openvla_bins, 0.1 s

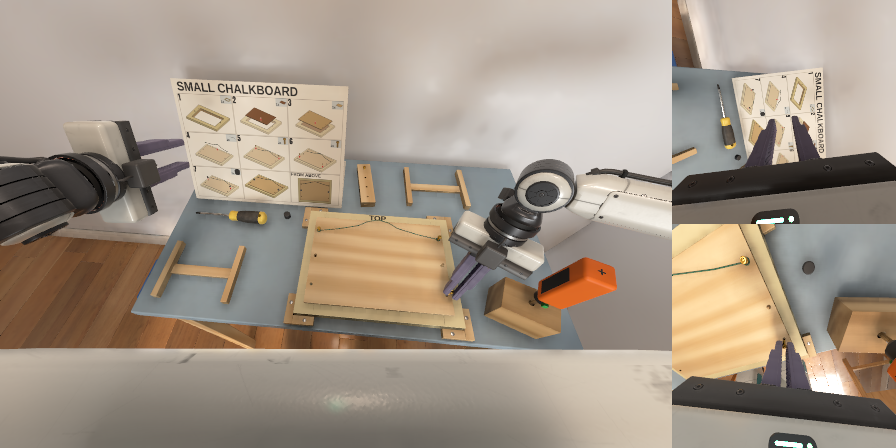R 243 136 516, -18 73 65, 82 48 -32, 8. L -295 -129 464, 1 -43 90, 1 -90 -43, 30. Base. Head 0 57. Camera 570, 0 -55 -84

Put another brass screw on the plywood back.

128 129 129 128 128 128 0 128 128 128 128 128 128 59 128 128 128 128 128
